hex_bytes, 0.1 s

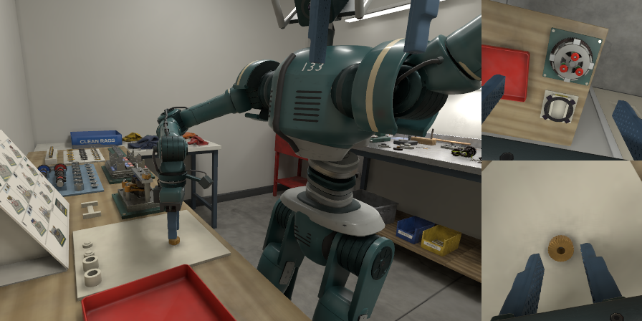R -160 338 661, 0 100 0, 10 0 -100, 39. L 126 -54 325, 0 100 0, 51 0 -86, 110. Base. Camera 379, 1 23 97, 100 -3 0

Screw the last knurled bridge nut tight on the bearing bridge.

7FE80384B8028017C9A57800800800800800800000800800800
